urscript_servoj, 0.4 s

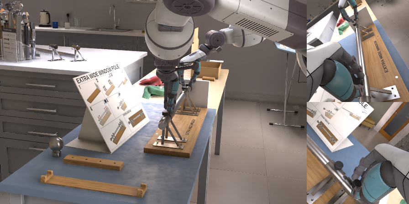R joints 138 73 -122 108 90 -35 3, 716 -367 145, 5 4 -100, 85 52 6, 13, tips 20 40 153, 34 75 155, 8 73 154. L joints 145 45 -134 120 98 -20 -1, 625 65 145, 3 -5 -100, -40 91 -6, 14, tips 21 -40 153, 34 -73 154, 9 -76 154. Torso joints 434. Base. Camera 93 1379 533, 40 -88 -26, -91 -42 3
servoj([2.4027, 1.2711, -2.1316, 1.8867, 1.5666, -0.6166, 0.0537]) # right
rq_move(227) # right
set_thumb([0.020, 0.040, 0.153]) # right
set_index([0.034, 0.075, 0.155]) # right
set_middle([0.008, 0.073, 0.154]) # right
servoj([2.5387, 0.7842, -2.3301, 2.0913, 1.7043, -0.3573, -0.0252]) # left
rq_move(225) # left
set_thumb([0.021, -0.040, 0.153]) # left
set_index([0.034, -0.073, 0.154]) # left
set_middle([0.009, -0.076, 0.154]) # left
set_torso([0.434])
set_base([0.000, 0.000, 0.0000])

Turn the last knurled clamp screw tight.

servoj([2.3927, 1.2676, -2.1198, 1.9907, 1.0957, -0.7424, 0.7499]) # right
rq_move(255) # right
set_thumb([0.024, 0.053, 0.149]) # right
set_index([0.032, 0.067, 0.152]) # right
set_middle([0.009, 0.068, 0.152]) # right
servoj([2.2646, 0.8431, -1.9898, 1.9394, 2.1244, -0.7057, -0.8039]) # left
rq_move(255) # left
set_thumb([0.022, -0.054, 0.149]) # left
set_index([0.032, -0.066, 0.152]) # left
set_middle([0.009, -0.069, 0.152]) # left
set_base([0.000, 0.000, 0.0004])
